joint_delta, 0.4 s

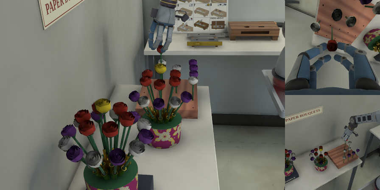R joints -1 13 115 11 37 -120, 819 39 173, 26 12 -96, -39 92 0, 23, tips 18 -20 146, 18 19 146, -18 11 144, -18 -12 144. Torso joints 370. Camera 705 1178 575, 14 -87 -47, -99 -13 -5

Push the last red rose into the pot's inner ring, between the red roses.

R428465467527558570498t500502500i500499500m500507502r500493502
